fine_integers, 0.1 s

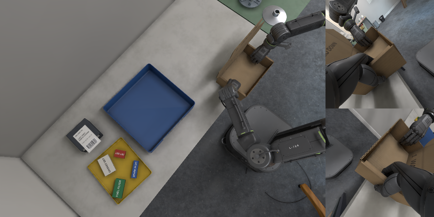R 419 -93 863, 2 -30 -96, 5 95 -29, 5, tips 13 32 102, 18 48 103, 3 51 103, -10 51 101, -23 52 91. L 422 159 868, 4 -3 -100, -3 100 -4, 13, tips 13 -32 104, 18 -57 105, 4 -58 104, -10 -57 102, -23 -58 92. Base. Camera 438 705 1986, 17 -20 -96, -76 -65 1
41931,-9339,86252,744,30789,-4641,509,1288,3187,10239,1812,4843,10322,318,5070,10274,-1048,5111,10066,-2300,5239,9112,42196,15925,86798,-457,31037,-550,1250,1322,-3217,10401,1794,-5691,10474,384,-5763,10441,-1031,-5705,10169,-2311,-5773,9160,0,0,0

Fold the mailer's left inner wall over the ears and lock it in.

41842,-9441,85141,760,30777,-4863,0,1653,5804,8901,1713,3691,9907,333,4833,10208,-1039,5025,10040,-2239,5264,9189,42302,15832,86795,-451,31043,-526,1249,1226,-2967,10397,1795,-5391,10574,384,-5463,10541,-1031,-5305,10169,-2311,-5273,9160,-1,-10,-2
